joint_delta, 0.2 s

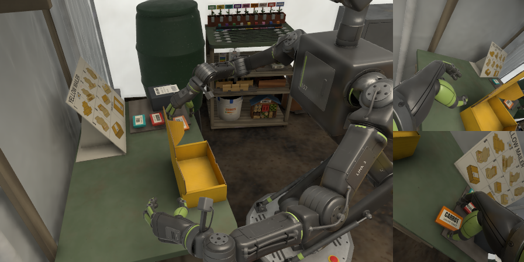R joints 37 49 -38 113 32 -83 31, 508 -278 840, 3 -21 -98, 99 12 0, 74, tips 15 2 124, 24 91 126, 6 91 125, -10 40 66, -22 39 59. L joints 46 27 -5 52 93 -74 3, 629 231 914, -10 -94 -34, -99 11 0, 50, tips 15 -15 124, 24 -79 125, 7 -79 125, -10 -40 66, -21 -39 60. Torso joints 360. Base. Camera 639 728 1504, -15 -79 -59, -98 22 -3

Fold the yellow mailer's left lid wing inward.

R483499493491483522500500t500500500i500500500m500500500r500500500l500500500 L500500500500500500500501t500500500i500500501m500500499r500500499l500500500 B500500500
